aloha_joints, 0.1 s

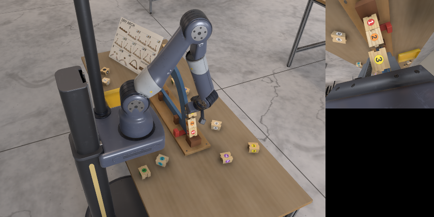R joints 13 44 117 54 42 -152, 362 57 195, -1 56 -83, -100 -2 0, 43. Torso joints 588. Base. Camera -188 -872 1170, 29 68 -67, 92 -39 1
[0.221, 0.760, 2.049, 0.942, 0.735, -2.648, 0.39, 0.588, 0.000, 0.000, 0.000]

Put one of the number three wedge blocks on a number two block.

[0.202, 0.774, 2.055, 0.971, 0.707, -2.667, 0.31, 0.588, 0.000, 0.000, 0.000]
